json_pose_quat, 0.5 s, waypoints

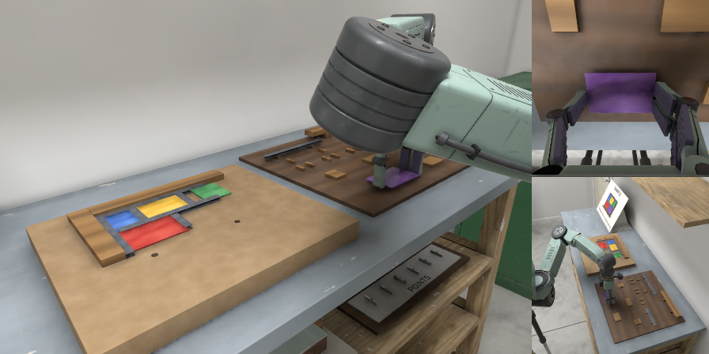R 558 -15 27, 0 0 -100, 0 -100 0, 88. Base. Camera 174 593 313, 73 -57 -39, -62 -78 -3
{"arm": {"position": [0.558, -0.015, 0.027], "rotation": [0.001, -1.000, -0.002, -0.001], "gripper": 0.088}, "base": [0.000, 0.000, 0.000]}

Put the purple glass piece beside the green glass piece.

{"arm": {"position": [0.559, -0.007, 0.059], "rotation": [0.002, -1.000, -0.004, -0.008], "gripper": 0.078}}
